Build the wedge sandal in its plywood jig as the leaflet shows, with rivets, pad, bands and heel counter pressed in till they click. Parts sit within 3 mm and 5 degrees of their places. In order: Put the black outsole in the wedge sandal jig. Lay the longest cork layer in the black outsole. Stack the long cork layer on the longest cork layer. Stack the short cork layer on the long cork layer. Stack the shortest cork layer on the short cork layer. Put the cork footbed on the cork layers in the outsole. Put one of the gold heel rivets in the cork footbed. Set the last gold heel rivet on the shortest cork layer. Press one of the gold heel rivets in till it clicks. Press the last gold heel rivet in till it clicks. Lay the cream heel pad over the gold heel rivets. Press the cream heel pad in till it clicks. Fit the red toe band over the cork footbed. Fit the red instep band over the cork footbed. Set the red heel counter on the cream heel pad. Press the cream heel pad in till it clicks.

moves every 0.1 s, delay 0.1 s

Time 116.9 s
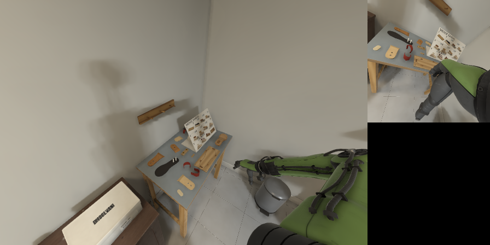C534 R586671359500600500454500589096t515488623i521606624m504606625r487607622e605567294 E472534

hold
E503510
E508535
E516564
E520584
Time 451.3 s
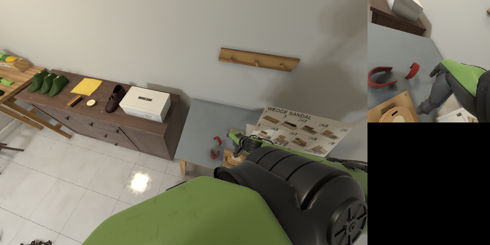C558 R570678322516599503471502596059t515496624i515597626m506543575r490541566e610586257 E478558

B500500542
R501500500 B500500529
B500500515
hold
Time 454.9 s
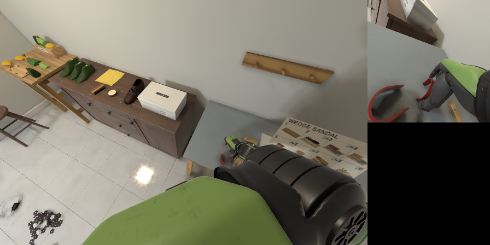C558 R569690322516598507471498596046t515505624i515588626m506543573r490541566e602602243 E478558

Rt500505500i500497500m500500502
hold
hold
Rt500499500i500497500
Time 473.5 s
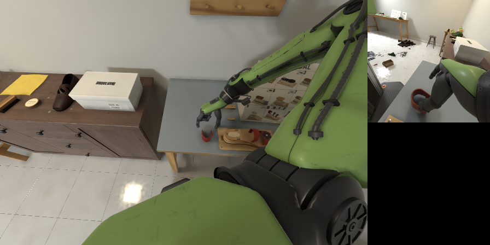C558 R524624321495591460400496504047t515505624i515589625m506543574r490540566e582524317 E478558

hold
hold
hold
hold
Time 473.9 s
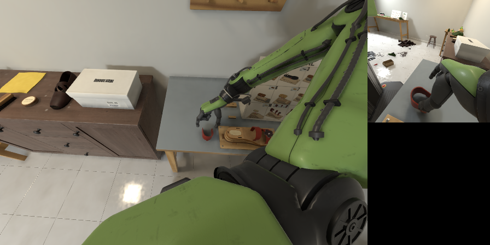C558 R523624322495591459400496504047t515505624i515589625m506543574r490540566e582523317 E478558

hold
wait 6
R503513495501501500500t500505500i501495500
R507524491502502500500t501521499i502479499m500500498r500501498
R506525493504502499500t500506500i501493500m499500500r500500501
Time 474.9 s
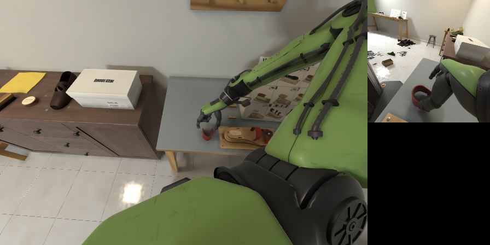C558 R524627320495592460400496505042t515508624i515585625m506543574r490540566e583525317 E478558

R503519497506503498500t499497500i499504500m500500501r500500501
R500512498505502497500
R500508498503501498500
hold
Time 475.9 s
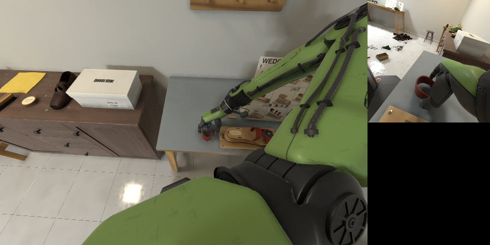C558 R526635319496594467400499508040t515509624i515584625m506543575r490540566e585530317 E478558

Ri500494500
Rt500504500i500495500
Rt500503500i500495500
Rt501500500i501499500
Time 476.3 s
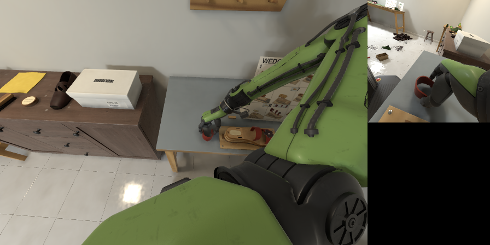C558 R526635319496594467400499508031t514515624i515577625m506543575r490540566e585530317 E478558

Rt501503500i501497500m500500498r500500498
Rm500500497r500500497
Rt500505500i500496500m500500497r500500497
Ri500495500m500500497r500500497
Rm500500497r500501498
Rr500501498
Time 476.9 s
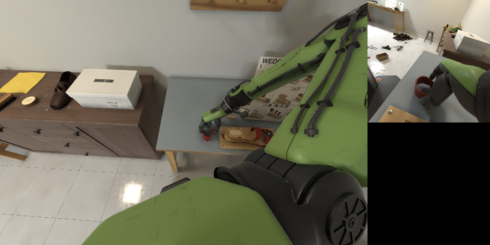C558 R526635319496594467400499508030t515515624i515577626m506543571r490540562e585530317 E478558

hold
R500499500
R500496500e500496500
R500491500e500491500
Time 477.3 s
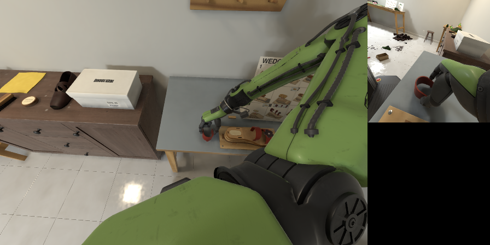C558 R526635319496594467400498508030t515515625i515577626m506543569r490541561e585530317 E478558

R500486500e500486500
R500482500e500482500
R500479500e500479500
R500475500e500477500
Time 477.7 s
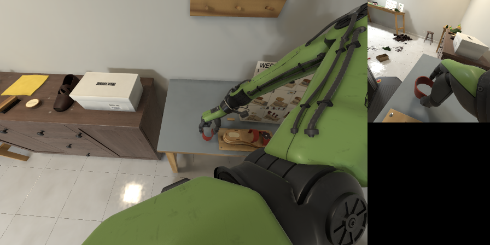C558 R526635319496594467400499508030t515515625i515577626m506543569r490541561e585531317 E478558

R500473499e499476500
R501474499e499476500
R501475499e500477500
R501476499e500478500
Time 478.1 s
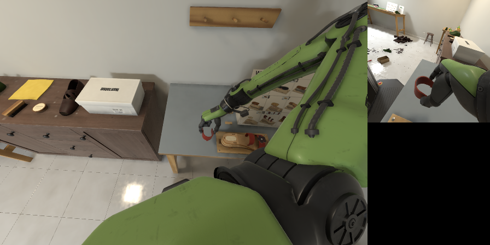C558 R525634319496594467400498507030t515515625i515577626m506543569r490541561e585530317 E478558

R501475499e500477500
R502475499e500477500
R502476499e500478500
R501476499e500478500
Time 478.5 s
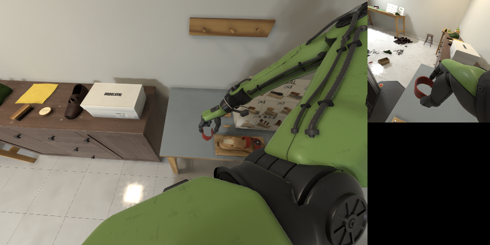C558 R525634319496594466400498507030t515515625i515577626m506543569r490541561e585530317 E478558

R501476499e500477500
R501476499e500477500
R501476499e500478500
R501475499e500477500
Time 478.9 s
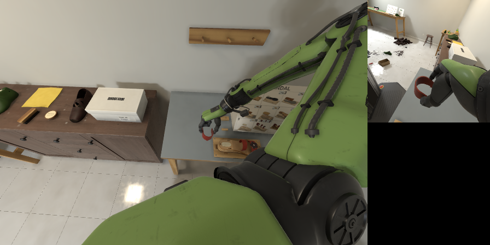C558 R525634319496594467400498508030t515515625i515577626m506543569r490541561e585530317 E478558

R501476499e500478500
R502476499e500478500
R502476499e500478500
R501476499e500478500
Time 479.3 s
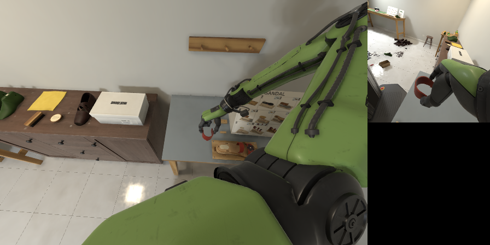C558 R525634319496594466400498507030t515515625i515577626m506543569r490541561e585530317 E478558

R501476499e500478500
R501476499e500478500
R501476499e500478500
R501478499e500479500
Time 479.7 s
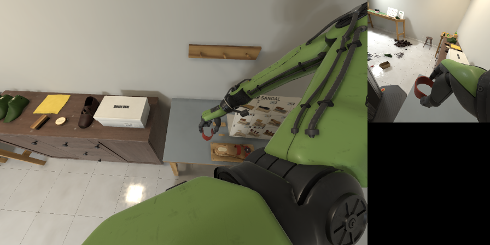C558 R525634319496594467400498508030t515515625i515577626m506543569r490541561e585530317 E478558

R501482499e501480500
R501487499e500486500
R500493500e500492500
Re500497500
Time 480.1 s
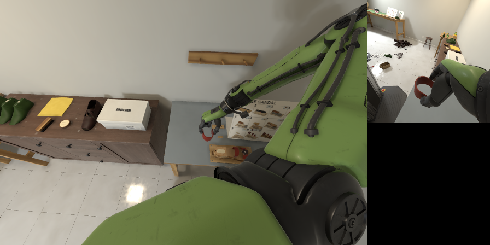C558 R526635319496594467400499508030t515515625i515577626m506543569r490541561e585530317 E478558

hold
R499499500
hold
hold
R503502505502506501500
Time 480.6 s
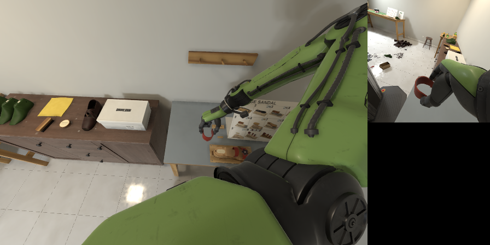C558 R526635319496594467400499508030t515515625i515577626m506543569r490541561e585529317 E478558

R506506511504511502500
R510511515505516503500
R514515518505520504500
R516516518505522504500
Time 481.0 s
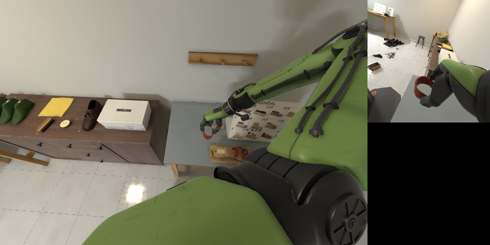C558 R528638323489596473403495522030t515515625i515577626m506543569r490541561e592535312 E478558

R517517515505523503500
R518518513504523502500
R519519511503523502500
R520520509502523502500
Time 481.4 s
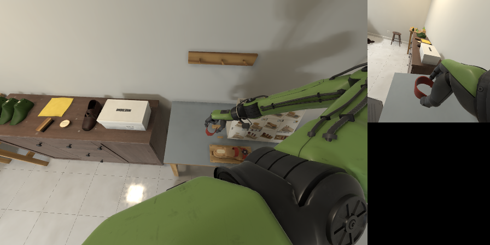C558 R535645330477596485416488553030t515515625i515577626m506543569r490541561e605548299 E478558

R521521505501523502500
R521523502501523502500
R521524499500523501500
R520525496498523501500
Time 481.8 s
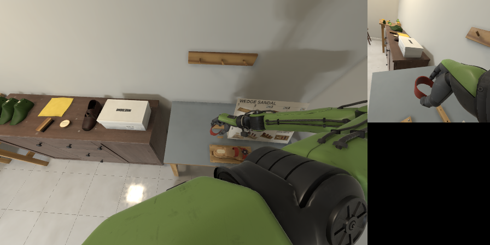C558 R542653333471596494436485575030t515515625i515577626m506543569r490541561e612562282 E478558

R519526493497523501500
R517528489497523501500
R516530485496522501500
R514531482495522502500
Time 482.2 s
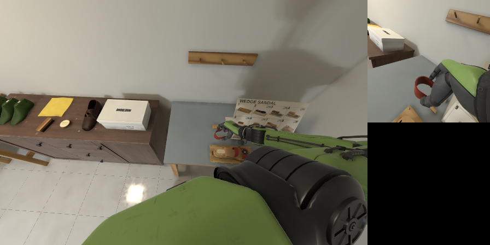C558 R552666331468595503470487594030t515515625i515577626m506543569r490541561e614578265 E478558

R511531480494521502500
R506526481494518501500
R503519484495513501500
R501510491497507500500
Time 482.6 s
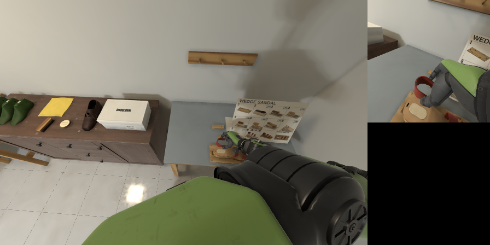C558 R557679323467594505500495600030t515515625i515577626m506543569r490541561e609592249 E478558

hold
R500500500
hold
hold
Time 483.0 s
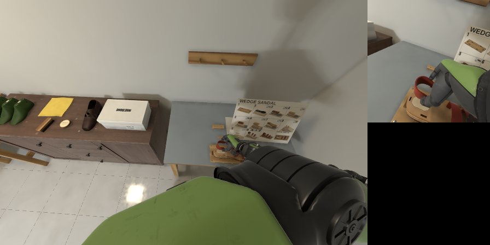C558 R557682320467594504506498600030t515515625i515577626m506543569r490541561e607594245 E478558

hold
R498501491498500501500
R498503483497500501500
R498506484498500502500
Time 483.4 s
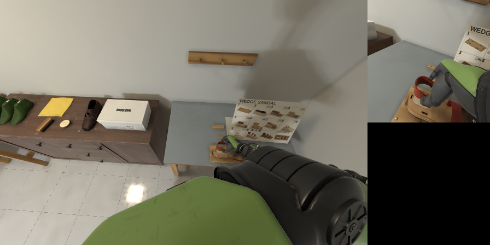C558 R557682319467594503506499600030t515515625i515577626m506543569r490541561e607594245 E478558

R499507491500500502500
R501505496500500502500
R501503499
R500502500500500501500
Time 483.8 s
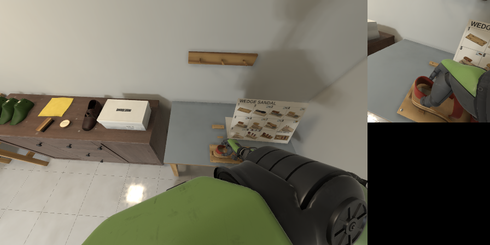C558 R557684314464593502506500600030t515515625i515577626m506543569r490541561e606595242 E478558

hold
hold
hold
hold
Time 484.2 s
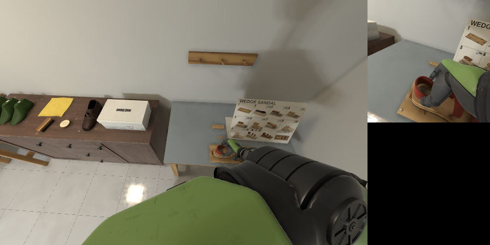C558 R557685314463593502506500600030t515515625i515577626m506543569r490541561e606595241 E478558

R500500500
R500501500
R500502500
R499503500e500503501
R499504500e501504501
R500504500e501504501
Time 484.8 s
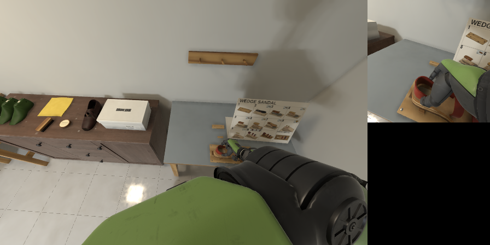C558 R557685314463593502506500600030t515515625i515577626m506543569r490541561e606595241 E478558

R500502500
R500501500t499505499m500500499
hold
hold
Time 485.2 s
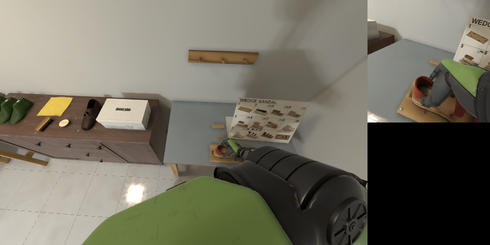C558 R557685314463593502506500600030t515515624i515577626m507543568r490541561e606595241 E478558

hold
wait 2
R500504499501500500500t500510499i501490498
R500508499t501517498i502483497m500501499r500500499
R500509499501501499500t501523496i502479495m500501498r500501498
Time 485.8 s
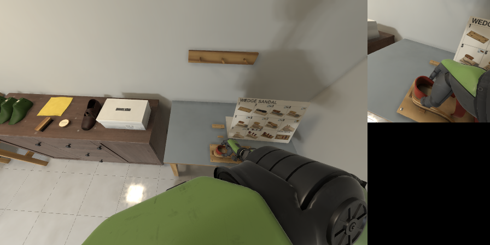C558 R557686314463593503506499600029t514515624i515576625m507543568r490541560e605596241 E478558

R501508499m500500497r500501497
R502507499t501523495i502479495m500500497
Rt501523496r500501498
R502506498m500501498
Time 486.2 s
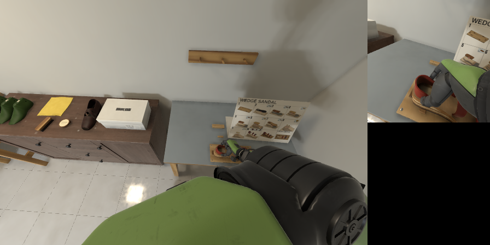C558 R557687315464593505507498600029t515516624i515575625m507544564r490542557e604598240 E478558

hold
hold
hold
hold
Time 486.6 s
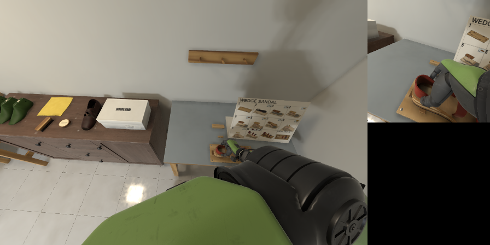C558 R556687315464593504507498600029t515516624i515575625m507545563r490543557e604598240 E478558

R502507498
R502508498
hold
hold
hold
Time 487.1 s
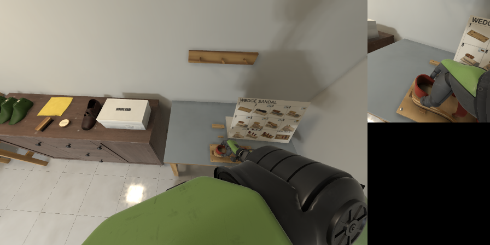C558 R556687315464593505507498600029t515516624i515575625m507545563r490543557e603599239 E478558

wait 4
R502507498500500499500
R502508498
hold
hold
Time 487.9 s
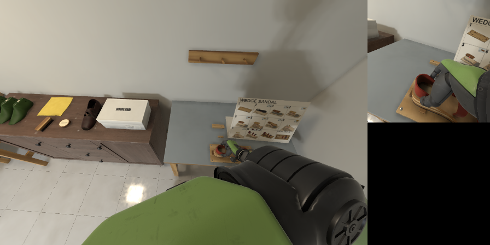C558 R556688315464593505507497600029t516516624i515575625m507545563r490543557e603599239 E478558

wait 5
R502507498
R502508498
R502508498
hold
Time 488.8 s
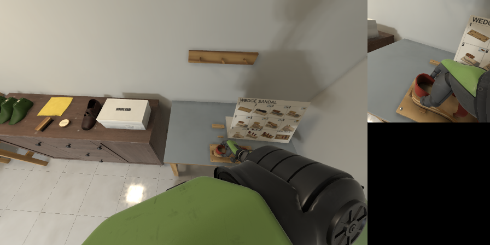C558 R556688315464593505507497600029t516516624i515575625m507545563r490543557e602600239 E478558

R502508498499501500500
hold
hold
hold
hold
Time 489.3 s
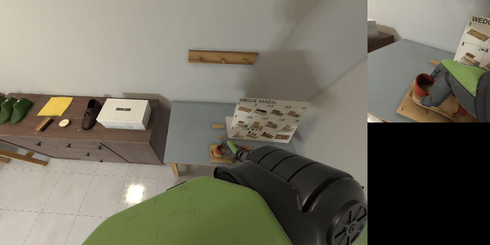C558 R556688315463593506507497600029t516516624i515575625m507545563r490543557e602600238 E478558

hold
R503508498
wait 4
R502508498
hold
hold
R501505500t500512499i501489499
R500502501500500500500t500499500i500499500
R500501501t500499500i500501500
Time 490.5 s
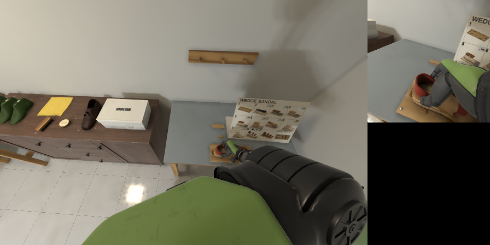C558 R556688315464593505507497600029t516516624i515575625m507545563r490543557e602600239 E478558

R500500501t500498500i500503500
R499494500499499500500t500497500i500504500
R499489498498499500500t499497500i500505500m500499503r500499502
R499491499t499498500m500499507r500499505
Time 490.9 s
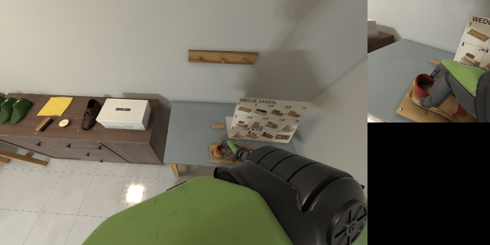C558 R556687314463593505506498600034t516512624i515578625m507545563r490543557e603598239 E478558

R500497500499500500500i500503500m500498507r500499505
Rm500500506r500499505
Rm500500504r500499504
Rm500500503r500499504
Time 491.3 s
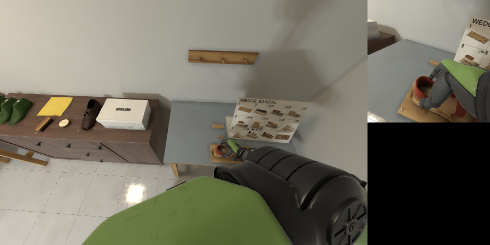C558 R556685314463593503506499600037t515510624i515582625m507543571r490542562e605596240 E478558

hold
Rt500505500i500495500m500500501
hold
Rt500505500i500495500
